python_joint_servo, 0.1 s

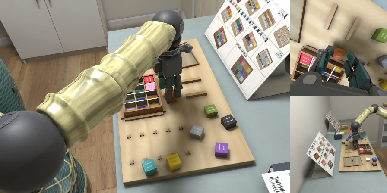R joints 128 49 55 107 112 79 48, 711 -264 74, 0 1 -100, -1 -100 -1, 47. Torso joints 444. Camera 499 -866 691, 15 69 -71, 95 -30 -10
arm.servo_j([2.232, 0.857, 0.965, 1.861, 1.956, 1.387, 0.843])
arm.gripper.move(0.047)
torso.move(0.444)

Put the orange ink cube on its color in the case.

arm.servo_j([2.223, 0.857, 0.960, 1.869, 1.940, 1.379, 0.852])
torso.move(0.443)
